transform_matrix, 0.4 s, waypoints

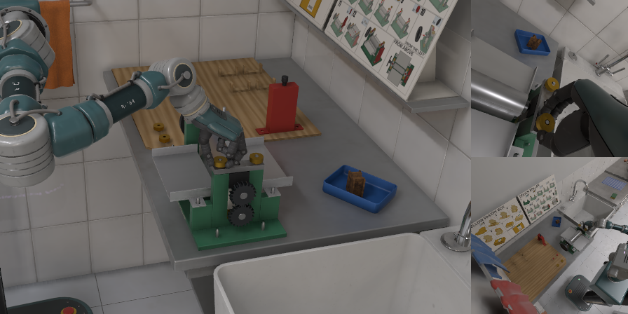R 413 -376 1028, 0 2 -100, 98 -22 -1, 20, tips 15 28 124, 25 64 126, 6 62 125, -11 43 56, -22 42 51. Base. Camera -18 -1477 1739, 33 79 -51, 93 -36 6
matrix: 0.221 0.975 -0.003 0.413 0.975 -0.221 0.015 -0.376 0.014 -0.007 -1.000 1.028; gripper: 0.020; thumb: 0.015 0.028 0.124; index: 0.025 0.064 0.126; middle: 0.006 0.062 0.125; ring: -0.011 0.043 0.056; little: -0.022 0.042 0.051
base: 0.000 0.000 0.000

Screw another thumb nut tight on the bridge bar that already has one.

matrix: 0.897 0.442 -0.003 0.413 0.442 -0.897 0.013 -0.376 0.003 -0.013 -1.000 1.028; gripper: 0.005; thumb: 0.020 0.056 0.114; index: 0.022 0.047 0.120; middle: 0.005 0.050 0.119
